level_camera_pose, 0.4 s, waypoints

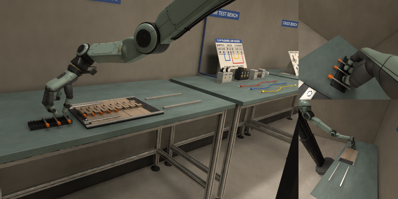R -349 345 885, -2 100 -2, -81 -3 -58, 19, tips 20 37 149, 31 75 150, 8 76 150, -13 49 79. Camera 403, 2 30 95, 100 -7 0
R413586471498600498419497442019t500500500i500500500m500500500r500500500

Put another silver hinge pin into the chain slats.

R417590475497600498419497442019
